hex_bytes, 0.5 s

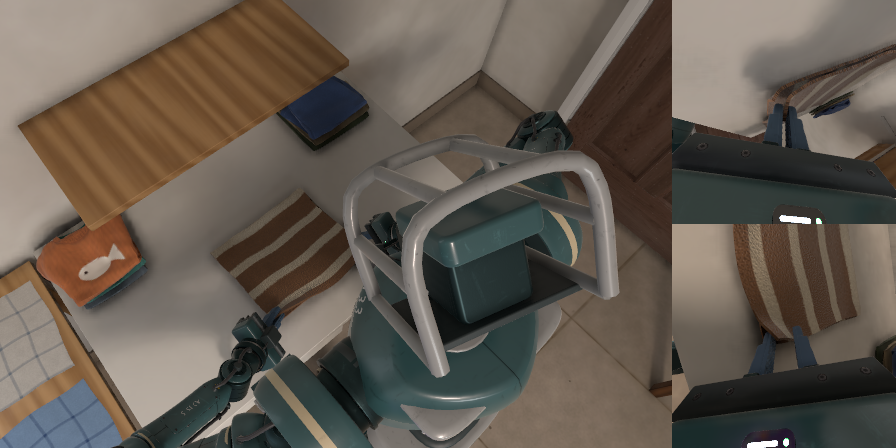R 63 1077 461, -64 75 14, -53 -57 63, 26. L -126 1076 292, 28 59 76, -54 -56 63, 6. Base. Camera 1891, 1 90 43, 100 -1 0

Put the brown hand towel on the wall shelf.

80B7F67E0800800800C367EE7F57F0800800800C41800800800
